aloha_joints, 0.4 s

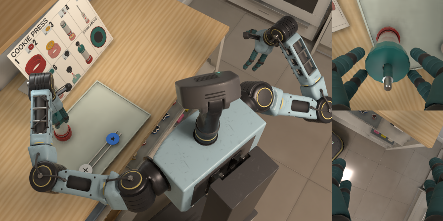R joints -48 41 89 142 -89 107 -132, 255 -445 258, 41 1 -91, 66 -70 29, 112, tips 19 -66 131, 19 66 131, -19 66 131, -19 -66 131. L joints 69 40 -60 82 72 -102 35, 547 237 157, 1 -1 -100, -100 2 -1, 62, tips 19 39 131, 19 -39 131, -19 -39 131, -19 39 130. Torso joints 777. Base. Camera -287 457 1584, 36 -33 -87, -65 -76 1
[1.208, 0.698, -1.054, 1.439, 1.250, -1.781, 0.614, 0.55, 0.019, 0.039, 0.131, 0.019, -0.039, 0.131, -0.019, -0.039, 0.131, -0.019, 0.039, 0.130, -0.838, 0.721, 1.545, 2.485, -1.558, 1.862, -2.301, 1.00, 0.019, -0.066, 0.131, 0.019, 0.066, 0.131, -0.019, 0.066, 0.131, -0.019, -0.066, 0.131, 0.777, 0.000, 0.000, 0.000]

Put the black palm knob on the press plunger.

[1.241, 0.803, -0.937, 1.573, 1.361, -1.858, 0.736, 0.45, 0.019, 0.030, 0.131, 0.019, -0.029, 0.130, -0.019, -0.029, 0.130, -0.019, 0.028, 0.130, -0.838, 0.719, 1.546, 2.486, -1.558, 1.862, -2.301, 1.00, 0.019, -0.066, 0.131, 0.019, 0.066, 0.131, -0.019, 0.066, 0.131, -0.019, -0.066, 0.131, 0.777, 0.000, 0.000, 0.000]
